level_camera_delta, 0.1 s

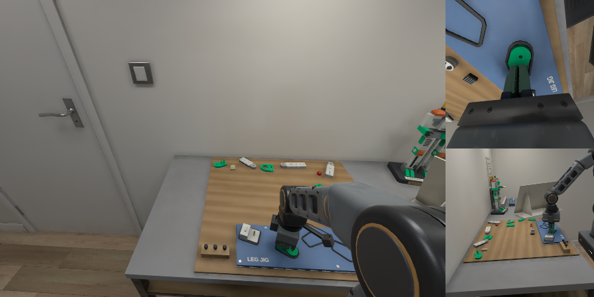R 184 577 338, 0 100 -1, -36 -1 -93, 4. Base. Camera 622, 0 57 82, 100 0 0

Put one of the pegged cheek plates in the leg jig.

R500501500500500500513
